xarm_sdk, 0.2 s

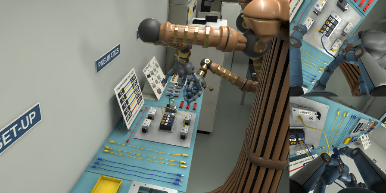R 366 -136 289, 29 69 -66, 34 58 74, 0, tips 0 26 139, 14 1 180, 0 -20 99, -13 -1 179. L 411 -130 386, 0 -25 -97, -13 -96 24, 0, tips 0 7 163, 115 0 177, 0 -8 163, -116 0 177. Base. Camera 252 1447 1071, 22 -87 -44, -97 -26 2
right.set_servo_cartesian([365.8, -136.0, 288.9, 131.8, -3.8, 154.1])
right.set_gripper_position(0)
right.move_thumb(0.0, 25.7, 139.1)
right.move_index(14.3, 1.1, 180.0)
right.move_middle(0.0, -20.0, 98.8)
right.move_ring(-12.7, -0.8, 179.4)
left.set_servo_cartesian([411.4, -130.5, 386.4, 165.9, -1.8, -7.5])
left.set_gripper_position(0)
left.move_thumb(0.0, 7.1, 163.1)
left.move_index(115.3, 0.1, 176.9)
left.move_middle(0.3, -7.6, 162.7)
left.move_ring(-116.0, 0.1, 176.7)
base.move(0.0, 0.0, 0.0)

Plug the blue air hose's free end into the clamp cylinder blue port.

right.set_servo_cartesian([364.6, -137.7, 265.6, 130.5, -2.0, 155.2])
right.move_thumb(0.0, 36.9, 118.6)
right.move_index(-4.4, -0.1, 168.6)
right.move_middle(0.0, -22.5, 103.8)
right.move_ring(3.4, 0.2, 169.8)
left.set_servo_cartesian([409.7, -130.1, 359.8, 165.9, -1.8, -7.0])
left.move_thumb(0.0, -12.6, 144.4)
left.move_index(116.0, 0.1, 176.9)
left.move_middle(0.1, 21.6, 132.4)
left.move_ring(-116.1, 0.1, 176.5)
base.move(-0.1, 0.0, 0.0)
